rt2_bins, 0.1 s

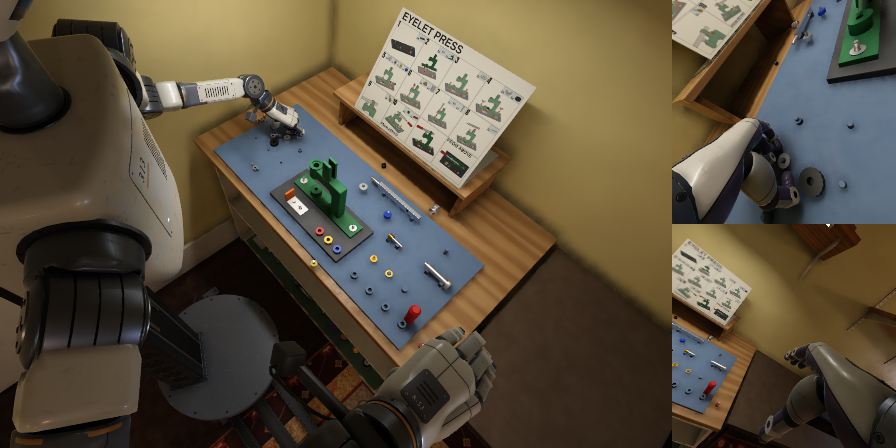R 419 -361 484, 32 12 -94, 88 32 35, 96, tips 15 -12 123, 21 106 124, 4 106 125, -13 107 122, -28 104 102. L 414 504 13, 0 0 -100, -94 35 0, 20, tips 17 -22 106, 17 -71 108, 7 -44 74, -10 -40 66, -21 -39 59. Base. Camera 266 -402 961, 19 48 -86, 96 -29 5

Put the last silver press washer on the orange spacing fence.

0 128 128 128 128 128 128 0 128 128 128 128 128 128 128 128 128 128 128 128 128 128 128 128 128 128 128 128 128 220 128 128 128 128 128 128 128 128 128 128 128 128 128 128 128 128 128 128
